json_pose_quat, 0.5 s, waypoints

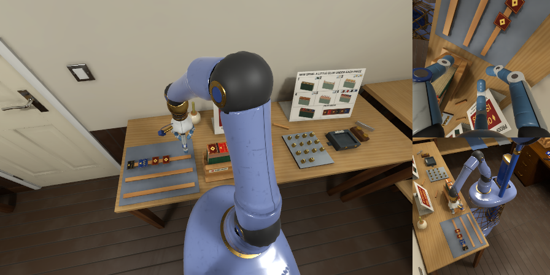R 450 160 998, -1 -1 -100, 100 -2 -1, 50, tips 0 -62 147, 16 9 147, -16 9 147. Base. Head -10 54. Camera 12 138 1596, 58 -10 -81, -18 -98 0
{"arm": {"position": [0.450, 0.160, 0.998], "rotation": [0.002, -0.712, -0.702, 0.008], "gripper": 0.050, "thumb": [0.000, -0.062, 0.147], "index": [0.016, 0.009, 0.147], "middle": [-0.016, 0.009, 0.147]}, "base": [0.000, 0.000, 0.000], "head": [-0.176, 0.941]}

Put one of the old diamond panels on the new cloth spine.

{"arm": {"position": [0.491, 0.277, 0.855], "rotation": [0.001, -0.709, -0.705, 0.002]}}
